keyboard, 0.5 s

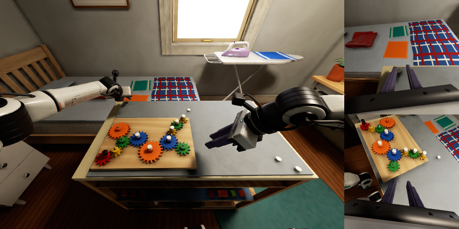R 151 372 249, -39 88 28, 57 0 82, 35. L -297 430 616, -10 72 69, 99 0 15, 33. Base. Camera 489, 0 68 73, 100 0 0

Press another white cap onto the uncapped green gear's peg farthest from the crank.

R> d121 f16 s13 e9
